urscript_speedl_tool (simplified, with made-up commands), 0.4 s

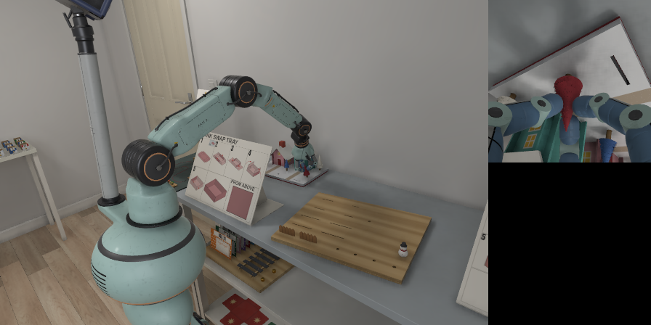R 206 637 1434, 11 91 39, -95 -2 31, 10, tips 0 -16 145, 10 6 145, -10 6 145. Base. Camera 701, -4 38 93, 99 10 0

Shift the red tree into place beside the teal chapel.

speedl(in_tool([-0.003, -0.013, 0.004, 0.00, 0.00, 0.00]), a=5)
rq_move(255)
set_thumb([0.000, 0.000, 0.000])
set_index([0.005, 0.004, 0.002])
set_middle([-0.003, 0.004, 0.001])
set_base([0.000, 0.000, 0.000])
